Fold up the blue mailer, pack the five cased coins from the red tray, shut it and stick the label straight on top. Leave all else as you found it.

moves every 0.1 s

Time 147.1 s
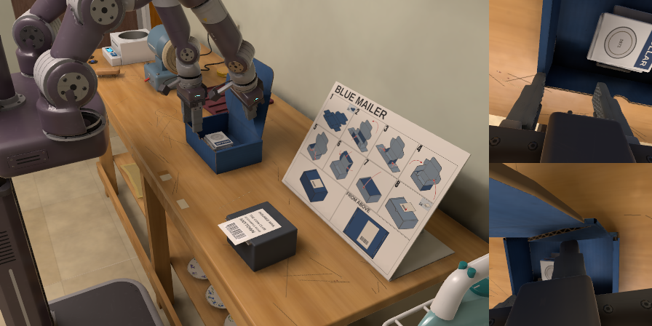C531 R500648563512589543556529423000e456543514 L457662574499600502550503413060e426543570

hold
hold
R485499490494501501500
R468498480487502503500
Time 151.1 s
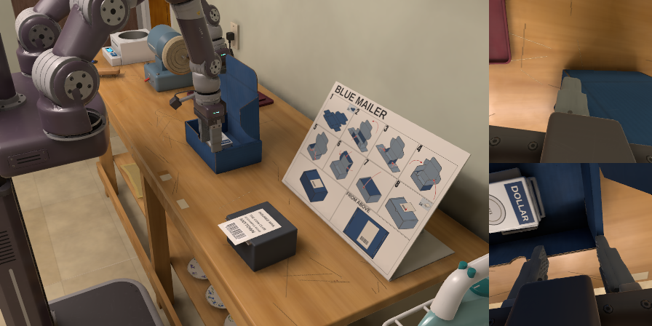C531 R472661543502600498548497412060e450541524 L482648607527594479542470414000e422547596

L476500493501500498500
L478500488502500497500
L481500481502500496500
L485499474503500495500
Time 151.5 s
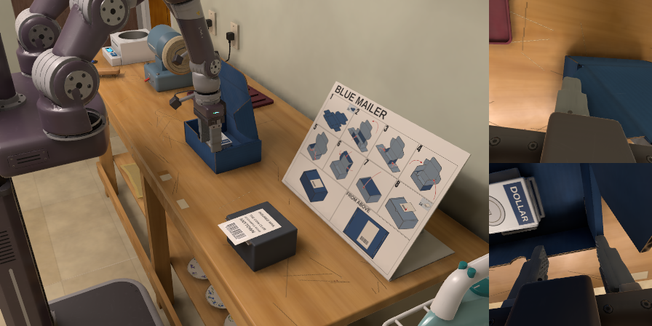C531 R472661543502600497548497412060e450541524 L473649602532593482540470414000e417541593

L492499470503500495500
L498499470502500496500
L503499473502501496500
L507499477502501495500
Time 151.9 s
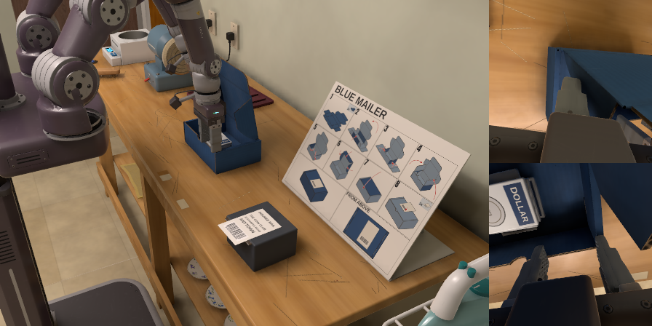C531 R472661543502600497548497413060e450541524 L472649592538592487539471412000e415538586

L512499479502501495500
L517499482502500496500
L522499487501500497500
L525499493
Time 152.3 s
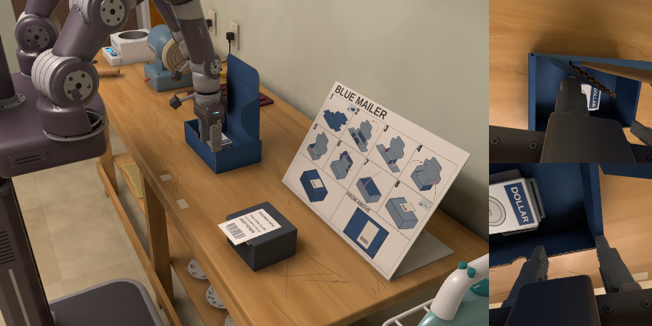C531 R472661544502600498548497412060e451541524 L479649585543590490537472411000e416540580

L524499501
L521499507
L513498506
hold
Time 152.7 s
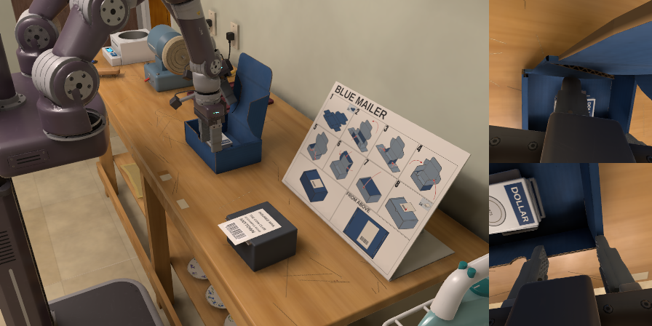C531 R472661544502600498548497412060e450541524 L487649586543590489537471411000e421542581

hold
hold
hold
R499503499 L500497500
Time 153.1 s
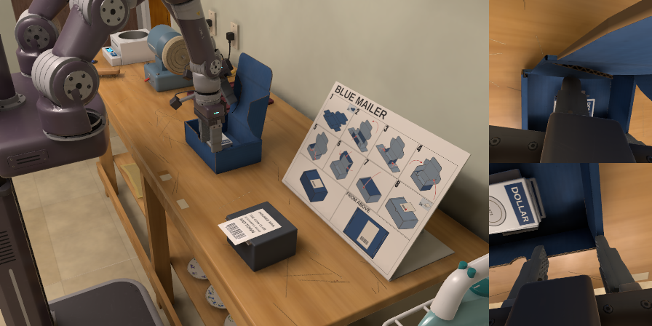C531 R472661544502600498548497412060e451541524 L487648586543589489537471411000e421542581

R499496499e503495502 L500491500e503490501
R499487499e503486503 L500483500e503481501
R499478499e502478502 L500476500e502477501
R498477498e501478501 L499477499e501479500
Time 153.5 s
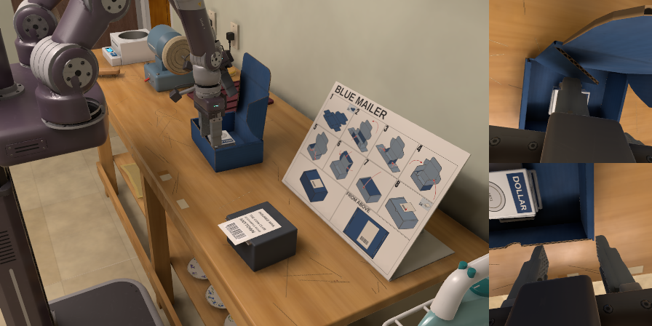C531 R472656543502600498548497412060e451535525 L487642587543589489537471411000e421535581

R498480499e501482500 L499480499e501482500
R499489500e501490500 L499488499e501490501
R500496500
hold
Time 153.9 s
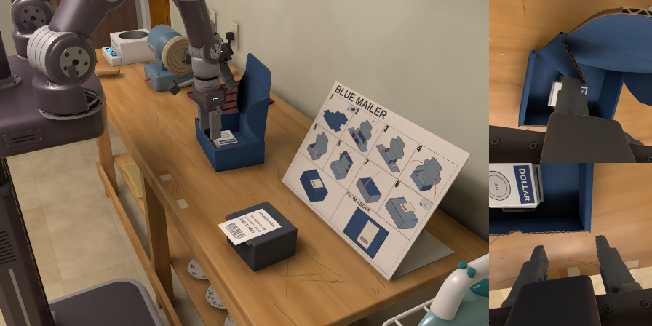C531 R472651543502600498548497412060e451530525 L487637587543589489537471411000e422530581

hold
hold
R503505496505500503460 L481505488
R507510493510500506460 L463509477500501500500
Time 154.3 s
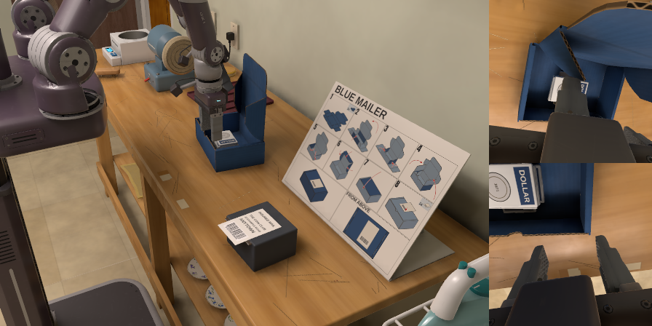C531 R473653543498600502548503412046e453531524 L482639583543589489536471411000e420529580

R510508489513500508460 L460502476503506501500
R512502489514500508469 L467490480506511502500
R513500491515499508500 L481477488508514503500
R512501492515499508500 L493467495509516504500
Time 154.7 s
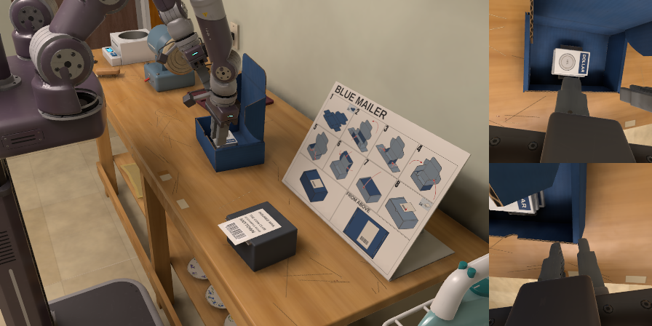C531 R478654539486596523547527416020e461535513 L471632577540591490522480404000e412523575

R509508494514500507500 L498463498509517504500
R507514495512500506500 L499463499509517504500
R502510497508500504500 L499462500509517504500
R499503499 L499461502509517504500
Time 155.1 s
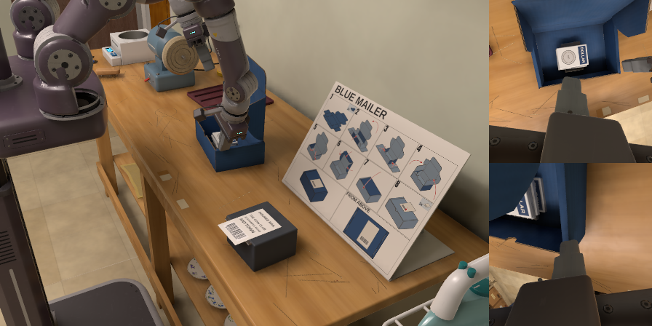C531 R481658537479591537544542421000e468543505 L472618576533594493501492400000e407511572

R498502500 L501461503510517504500
R498506500 L505463505510516504540
R499509500 L516469508510516504540
R500508500 L525479512510516504540
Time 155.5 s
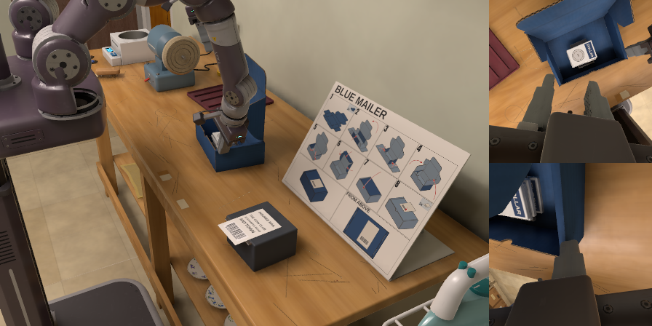C531 R481661537479591537544543421000e469545506 L474603578527596499477505403039e403508571

R500505500 L531489515510517503535
L533495516509517503500
L534498516509516503500
L534501516510516502500
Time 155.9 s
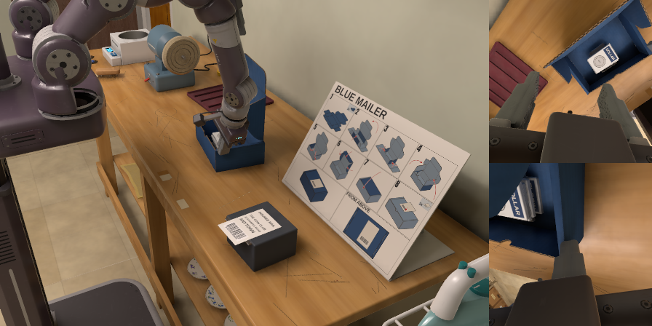C531 R481662537479590537544543421000e469546505 L490600585522597506450517415074e413516572

L531509514509515502500
L526515512508514502500
L516512507505508501500
L505504502502503499500
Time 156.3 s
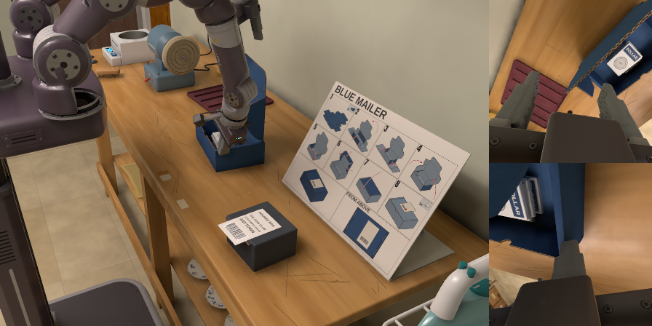C531 R481662537479590538544543421000e469546505 L500606589520597511437522426074e423526573

hold
hold
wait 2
L500500501
L500500502
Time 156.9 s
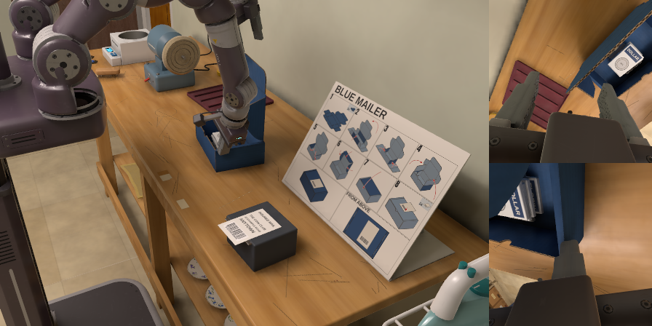C531 R481662537479590538544543421000e469546505 L499605589521597512437523426074e423525573

hold
hold
L500499500
hold
R500497500499502499500 L502499499500501500500
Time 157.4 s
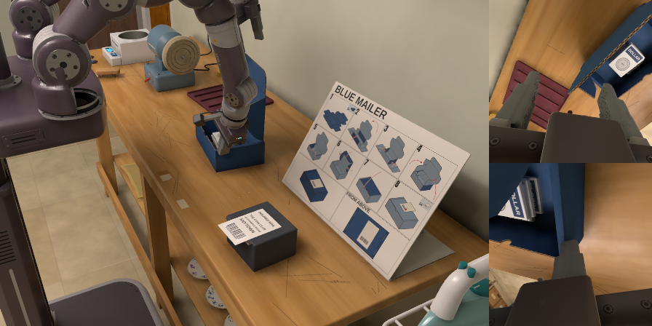C531 R481662537479590538544543421000e469546505 L500605590521597512437523426074e423526573

R501488500499505499500 L506499498500504500500
R500485503500508500500 L510499497500507500500
R499491508500511500500 L510499497500508500500
R498498509500510500500 L509499497500508499500
